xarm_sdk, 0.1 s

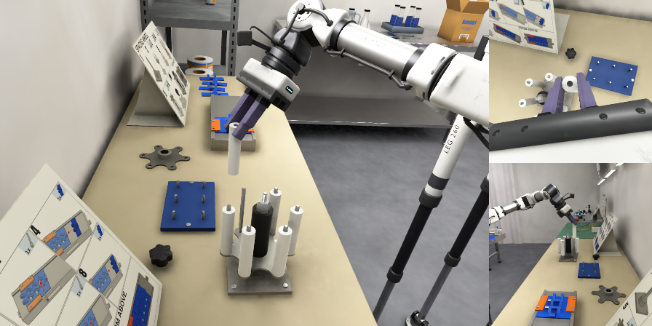R 804 -99 265, 60 10 -80, 17 -99 1, 22. Camera 1017 438 546, -34 -78 -52, -93 36 7
arm.set_servo_cartesian([803.6, -99.3, 264.5, 179.6, -37.2, 9.9])
arm.set_gripper_position(168)

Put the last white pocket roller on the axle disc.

arm.set_servo_cartesian([792.6, -69.2, 261.6, 179.8, -37.0, 13.1])
arm.set_gripper_position(0)
